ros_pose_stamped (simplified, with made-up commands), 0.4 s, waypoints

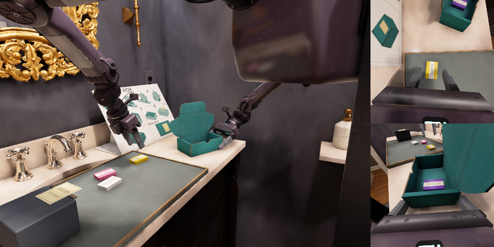R 560 -125 15, -7 87 -49, 100 8 0, 106. L 536 226 86, 16 -39 -91, -92 -38 0, 52. Base. Camera -221 409 344, 86 -44 -24, -46 -89 -3
right_pose: {position: {x: 0.5597, y: -0.1249, z: 0.0146}, orientation: {x: -0.585, y: -0.636, z: -0.341, w: 0.370}}
right_gripper: {position: 0.1056}
left_pose: {position: {x: 0.5357, y: 0.2264, z: 0.0864}, orientation: {x: 0.812, y: -0.542, z: 0.180, w: 0.121}}
left_gripper: {position: 0.0523}
base: {forward: 0.0000, left: 0.0000, turn_left: 0.000}

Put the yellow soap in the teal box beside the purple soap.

right_pose: {position: {x: 0.5598, y: -0.1248, z: 0.0144}, orientation: {x: -0.585, y: -0.635, z: -0.342, w: 0.371}}
right_gripper: {position: 0.1030}
left_pose: {position: {x: 0.5377, y: 0.2228, z: 0.0314}, orientation: {x: 0.812, y: -0.541, z: 0.180, w: 0.121}}
base: {forward: 0.0001, left: -0.0001, turn_left: -0.001}
